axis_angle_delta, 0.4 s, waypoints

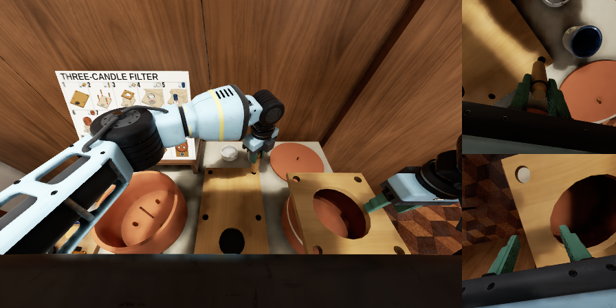R 314 -378 181, 0 -1 -100, 1 100 -1, 65. L 519 -94 116, 1 -2 -100, 64 -77 2, 26. Base. Head 0 51. Camera 177 -1 556, 63 0 -78, 0 -100 0

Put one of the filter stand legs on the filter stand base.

right position: 0.0 0.0 0.0
left position: 0.1 -0.3 -0.3; rotation: -0.68 -0.70 -0.23 0.3; gripper: 1.5
base: 0.0 0.0 0.0
